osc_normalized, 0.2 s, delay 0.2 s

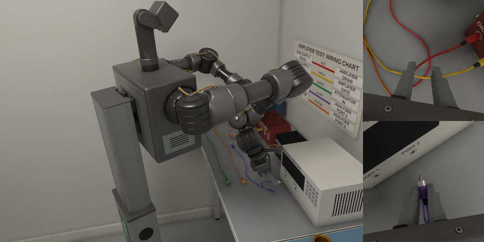R 381 -278 91, 35 -31 -88, -65 -76 1, 13. L 573 182 90, 32 39 -86, 50 -84 -20, 26. Base. Camera -293 -930 836, 38 81 -45, 88 -47 -11

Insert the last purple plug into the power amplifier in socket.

[0.132, 0.055, -0.108, 0.003, -0.004, 0.083, 1.00, -0.203, -0.179, -0.010, -0.046, -0.093, 0.391, 0.53, 0.000, 0.000, 0.000]
